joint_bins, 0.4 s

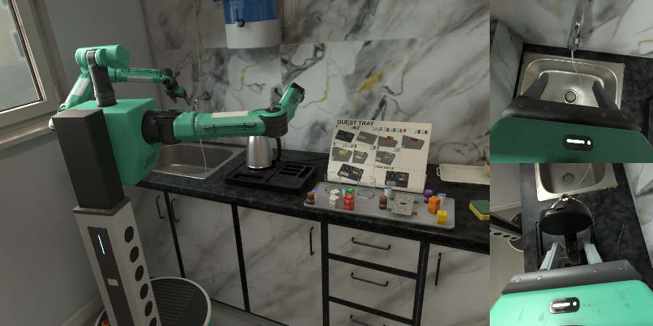R joints 86 85 -81 85 126 -85 -78, 527 -545 261, 14 60 -79, 98 -22 0, 48. L joints 115 17 -112 84 83 -63 56, 745 29 333, 57 -3 -82, -23 -96 -13, 90. Torso joints 663. Base. Camera -1145 -949 804, 87 29 -39, 28 -96 -10

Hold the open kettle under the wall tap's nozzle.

124 126 126 136 108 134 134 111 128 128 128 128 128 128 128 209 128 128 128 128
